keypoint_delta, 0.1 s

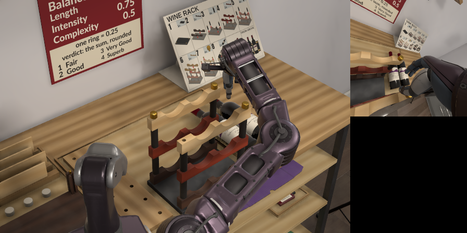R 145 880 1273, 1 100 -1, 6 0 100, 34, tips 13 16 104, 20 62 105, 6 63 105, -9 34 52, -18 33 47. Base. Camera 1209, 0 61 79, 100 1 0

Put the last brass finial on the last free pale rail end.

R442508508500499500496499500t500500500i500501500m500501500r500500502l500500501 B500500500
